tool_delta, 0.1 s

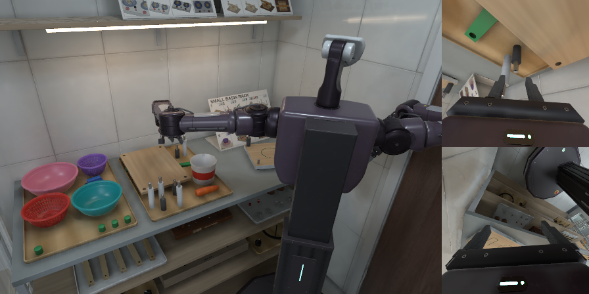R 645 658 1130, -38 91 17, -41 0 -91, 110. L -215 717 1382, 22 82 53, -93 0 38, 44. Base. Camera 823, 1 48 88, 100 -2 0

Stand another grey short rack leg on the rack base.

R500500500500500500500 L503502502499500500500 B500500500
